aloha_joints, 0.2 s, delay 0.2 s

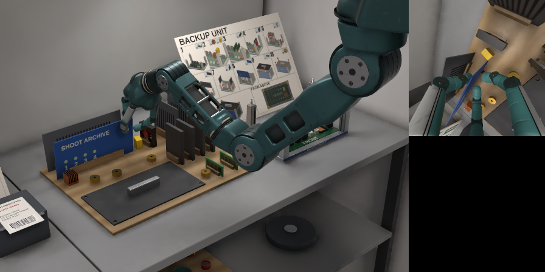R joints 17 37 86 -9 -59 -160, 686 -186 103, 44 -7 -90, -75 52 -41, 21, tips 0 -18 152, 17 10 152, -17 10 152. Torso joints 586. Base. Camera -21 1080 816, 32 -83 -46, -93 -36 -1
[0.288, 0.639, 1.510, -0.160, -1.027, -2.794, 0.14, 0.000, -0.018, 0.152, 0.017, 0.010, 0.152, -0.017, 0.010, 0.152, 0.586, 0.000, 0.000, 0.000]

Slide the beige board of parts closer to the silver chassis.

[0.277, 0.587, 1.614, -0.165, -1.085, -2.795, 0.04, 0.000, -0.010, 0.148, 0.017, 0.010, 0.152, -0.017, 0.010, 0.152, 0.586, 0.000, 0.000, 0.000]
